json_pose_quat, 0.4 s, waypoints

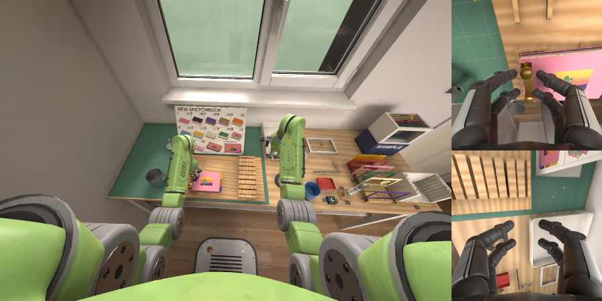R 574 -215 188, 25 4 -97, 97 -1 25, 39, tips 19 -28 147, 18 28 147, -18 28 147, -18 -28 147. L 461 209 69, -13 2 -99, -13 -99 0, 30, tips 18 22 146, 18 -24 146, -18 -19 145, -18 19 145. Base. Head 2 55. Camera 106 3 834, 58 2 -82, 4 -100 0
{"right": {"position": [0.574, -0.215, 0.188], "rotation": [0.075, 0.704, 0.698, 0.106], "gripper": 0.039, "thumb": [0.019, -0.028, 0.147], "index": [0.018, 0.028, 0.147], "middle": [-0.018, 0.028, 0.147], "ring": [-0.018, -0.028, 0.147]}, "left": {"position": [0.461, 0.209, 0.069], "rotation": [0.004, -0.996, 0.066, 0.067], "gripper": 0.030, "thumb": [0.018, 0.022, 0.146], "index": [0.018, -0.024, 0.146], "middle": [-0.018, -0.019, 0.145], "ring": [-0.018, 0.019, 0.145]}, "base": [0.000, 0.000, 0.000], "head": [0.042, 0.954]}

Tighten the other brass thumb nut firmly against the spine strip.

{"right": {"middle": [-0.018, 0.027, 0.147]}, "left": {"position": [0.462, 0.207, 0.078], "rotation": [-0.002, -0.997, -0.024, 0.067], "thumb": [0.019, 0.023, 0.146], "index": [0.018, -0.023, 0.146], "middle": [-0.018, -0.022, 0.146], "ring": [-0.018, 0.023, 0.146]}}
